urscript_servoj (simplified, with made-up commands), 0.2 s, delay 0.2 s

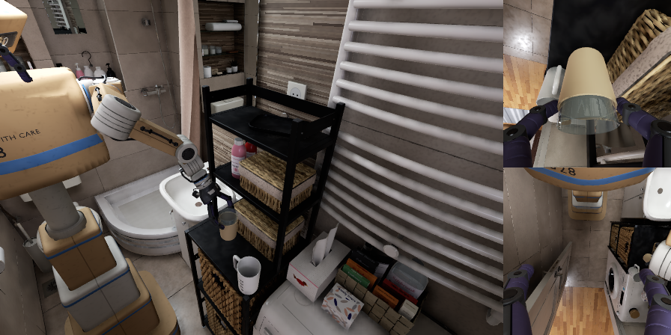R joints 161 -15 -132 49 13 108 152, 284 10 1593, 0 0 -100, 0 100 0, 126, tips 0 -74 146, 0 74 147. L joints 97 -17 131 104 32 -32 124, 467 441 1087, 52 21 -83, -38 92 0, 65, tips 0 41 146, 0 -40 147. Torso joints 751. Camera 965 76 1710, -60 58 -55, 68 73 3
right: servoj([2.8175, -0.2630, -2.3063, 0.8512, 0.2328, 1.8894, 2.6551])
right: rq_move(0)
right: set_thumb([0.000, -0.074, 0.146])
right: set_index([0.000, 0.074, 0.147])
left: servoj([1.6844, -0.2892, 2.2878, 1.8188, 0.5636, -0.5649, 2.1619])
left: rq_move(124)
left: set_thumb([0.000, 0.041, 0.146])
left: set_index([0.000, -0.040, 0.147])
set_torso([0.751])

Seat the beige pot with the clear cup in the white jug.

right: servoj([2.8158, -0.2651, -2.3061, 0.8475, 0.2319, 1.8910, 2.6549])
left: servoj([1.7098, -0.2743, 2.2651, 1.4809, 0.5524, -0.2799, 2.2729])
left: rq_move(154)
left: set_thumb([0.000, 0.030, 0.145])
left: set_index([0.000, -0.024, 0.145])
